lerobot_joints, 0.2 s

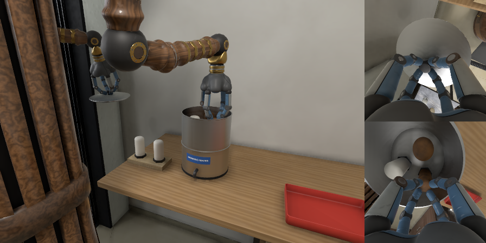R joints 90 -12 -79 101 -12 -98 89, 528 -239 269, 1 -1 -100, -21 -98 1, 25, tips 0 -22 179, 23 5 178, -5 23 179, -23 -4 179. L joints 92 50 -119 111 26 -72 102, 549 409 321, 31 11 -94, -37 -90 -23, 27, tips 0 24 176, 23 0 176, 0 -23 176, -24 0 176. Torso joints 773. Camera -272 -526 518, 83 46 -31, 49 -87 0
{"right_j1.pos": 89.8, "right_j2.pos": -12.1, "right_j3.pos": -78.7, "right_j4.pos": 100.8, "right_j5.pos": -12.2, "right_j6.pos": -97.7, "right_j7.pos": 89.2, "right_grip.pos": 13, "right_thumb_x.pos": 0.0, "right_thumb_y.pos": -21.9, "right_thumb_z.pos": 179.2, "right_index_x.pos": 22.8, "right_index_y.pos": 4.8, "right_index_z.pos": 178.1, "right_middle_x.pos": -4.8, "right_middle_y.pos": 22.6, "right_middle_z.pos": 179.0, "right_ring_x.pos": -23.3, "right_ring_y.pos": -3.9, "right_ring_z.pos": 179.4, "left_j1.pos": 92.0, "left_j2.pos": 49.5, "left_j3.pos": -118.9, "left_j4.pos": 110.9, "left_j5.pos": 26.2, "left_j6.pos": -72.2, "left_j7.pos": 101.9, "left_grip.pos": 14, "left_thumb_x.pos": 0.0, "left_thumb_y.pos": 23.9, "left_thumb_z.pos": 176.2, "left_index_x.pos": 22.8, "left_index_y.pos": 0.2, "left_index_z.pos": 176.1, "left_middle_x.pos": -0.4, "left_middle_y.pos": -22.7, "left_middle_z.pos": 176.1, "left_ring_x.pos": -23.6, "left_ring_y.pos": -0.2, "left_ring_z.pos": 176.4, "t1.pos": 773.1}

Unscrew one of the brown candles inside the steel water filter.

{"right_j1.pos": 82.4, "right_j2.pos": -5.7, "right_j3.pos": -76.8, "right_j4.pos": 99.0, "right_j5.pos": -5.2, "right_j6.pos": -97.5, "right_j7.pos": 68.9, "right_grip.pos": 6, "right_thumb_x.pos": 0.0, "right_thumb_y.pos": -21.6, "right_thumb_z.pos": 179.2, "right_index_x.pos": 21.7, "right_index_y.pos": 0.0, "right_index_z.pos": 178.5, "right_middle_x.pos": 0.0, "right_middle_y.pos": 21.1, "right_middle_z.pos": 178.5, "right_ring_x.pos": -20.3, "right_ring_y.pos": 1.0, "right_ring_z.pos": 178.4, "left_j1.pos": 91.7, "left_j2.pos": 49.5, "left_j3.pos": -118.5, "left_j4.pos": 110.9, "left_j5.pos": 26.4, "left_j6.pos": -72.6, "left_j7.pos": 101.8, "left_grip.pos": 6, "left_thumb_x.pos": 0.0, "left_thumb_y.pos": 0.6, "left_thumb_z.pos": 161.3, "left_index_x.pos": -11.7, "left_index_y.pos": -1.1, "left_index_z.pos": 151.6, "left_middle_x.pos": 1.6, "left_middle_y.pos": 11.9, "left_middle_z.pos": 152.0, "left_ring_x.pos": 13.2, "left_ring_y.pos": -0.3, "left_ring_z.pos": 150.1, "t1.pos": 771.5}
